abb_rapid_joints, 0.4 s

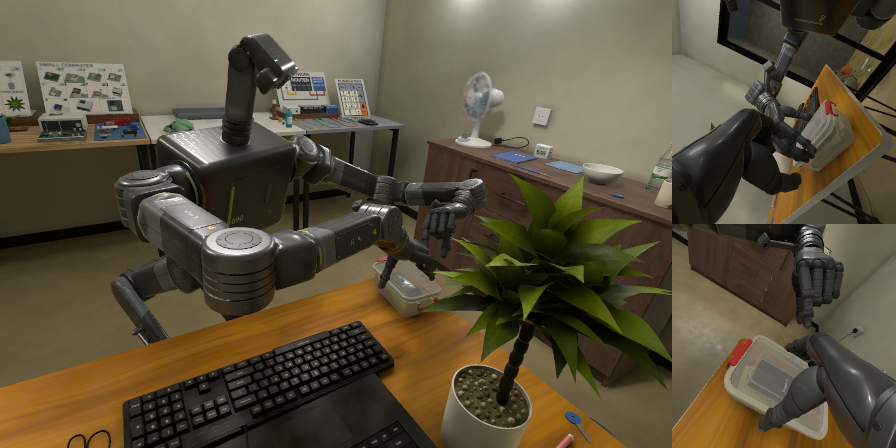R joints 106 14 -94 97 79 -45 28, 483 142 58, -7 14 -99, 46 88 9, 96, tips 16 -14 122, 21 105 124, 3 100 126, -13 101 122, -28 93 108. L joints 59 52 -28 83 136 -87 -99, 516 234 108, 22 -68 -70, 42 71 -56, 38, tips 15 -10 124, 15 -83 126, 6 -44 75, -10 -40 66, -22 -39 60. Torso joints 129. Base. Camera 738 -559 535, -49 75 -43, 82 57 6
T_ROB_R: MoveAbsJ [106.2,14.0,-93.8,97.4,79.3,-44.8,28.0], vmax, fine, tool0;
T_ROB_R: g_MoveTo 96.0;
T_ROB_R: Set_thumb [16.0,-13.9,122.4];
T_ROB_R: Set_index [20.8,104.9,124.3];
T_ROB_R: Set_middle [3.2,99.9,126.4];
T_ROB_R: Set_ring [-12.8,100.8,122.4];
T_ROB_R: Set_little [-27.7,93.1,107.9];
T_ROB_L: MoveAbsJ [58.9,52.4,-28.0,83.1,135.7,-87.5,-98.9], vmax, fine, tool0;
T_ROB_L: g_MoveTo 37.9;
T_ROB_L: Set_thumb [14.6,-10.4,124.4];
T_ROB_L: Set_index [14.7,-83.1,125.6];
T_ROB_L: Set_middle [6.0,-43.5,74.6];
T_ROB_L: Set_ring [-10.0,-40.0,66.4];
T_ROB_L: Set_little [-21.5,-38.8,60.0];
Set_torso [128.8];
Set_base [0.0,0.0,0.0];

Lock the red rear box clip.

T_ROB_R: MoveAbsJ [106.2,14.0,-93.7,97.3,79.6,-44.9,28.0], vmax, fine, tool0;
T_ROB_R: g_MoveTo 86.5;
T_ROB_R: Set_thumb [13.0,17.1,127.4];
T_ROB_R: Set_index [20.5,95.1,127.0];
T_ROB_R: Set_middle [4.3,83.9,126.0];
T_ROB_R: Set_ring [-12.4,97.1,123.1];
T_ROB_R: Set_little [-27.6,91.9,108.5];
T_ROB_L: MoveAbsJ [66.4,48.4,-33.4,76.6,131.9,-83.0,-82.1], vmax, fine, tool0;
T_ROB_L: g_MoveTo 37.8;
T_ROB_L: Set_thumb [14.6,-10.5,124.4];
T_ROB_L: Set_index [14.8,-83.3,125.6];
T_ROB_L: Set_middle [6.0,-43.5,74.7];
T_ROB_L: Set_ring [-9.9,-40.0,66.0];
T_ROB_L: Set_little [-21.1,-38.9,59.6];
Set_base [0.1,-0.1,0.0];
